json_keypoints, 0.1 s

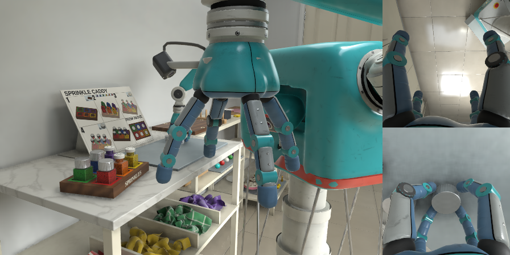R 205 -660 29, -1 1 -100, 38 93 1, 45, tips 0 -29 123, 29 0 123, 0 29 123, -29 0 123. L 393 371 238, 0 0 -100, 0 -100 0, 126, tips 0 73 123, 73 0 123, 0 -73 123, -73 0 123. Base. Camera 515 646 335, -27 -95 -18, -96 27 1
{"right": {"points": [206.5, -661.7, 149.2, 193.1, -690.1, 28.9, 217.7, -630.0, 29.5], "thumb": [0.0, -29.1, 122.9], "index": [29.4, 0.0, 122.8], "middle": [0.0, 29.3, 123.0], "ring": [-29.4, 0.0, 123.3]}, "left": {"points": [393.1, 371.2, 357.9, 393.0, 298.2, 237.9, 393.0, 444.3, 237.9], "thumb": [0.0, 72.7, 123.1], "index": [72.8, 0.0, 123.1], "middle": [0.0, -72.8, 123.1], "ring": [-72.8, 0.0, 123.1]}, "base": [0.0, 0.0, 0.000]}

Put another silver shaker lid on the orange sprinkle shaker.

{"right": {"points": [206.5, -661.7, 149.4, 196.0, -683.2, 29.2, 214.9, -636.9, 29.6], "thumb": [0.0, -24.1, 123.0], "index": [25.4, 0.0, 122.8], "middle": [0.0, 24.3, 123.0], "ring": [-24.4, 0.0, 123.3]}, "base": [0.0, -0.1, 0.000]}
